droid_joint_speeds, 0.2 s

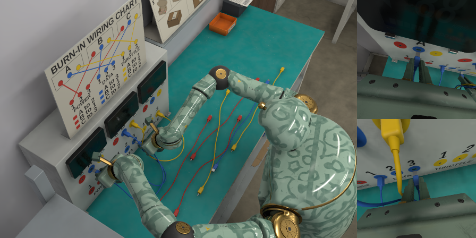R joints 118 9 -115 86 -146 86 -102, 676 -53 86, 65 -17 -74, -25 -97 1, 14. L joints 133 33 -119 86 -111 53 -147, 731 179 200, 65 -15 -74, -22 -97 0, 14. Torso joints 177. Base. Camera 259 741 1369, 20 -59 -78, -95 -32 0

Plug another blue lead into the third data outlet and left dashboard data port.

[-0.02, 0.00, 0.00, -0.08, 0.02, -0.05, -0.04, 1.00, -0.04, -0.05, 0.02, -0.11, 0.05, -0.01, -0.07, 1.00, 0.000, 0.000, 0.000, 0.00]
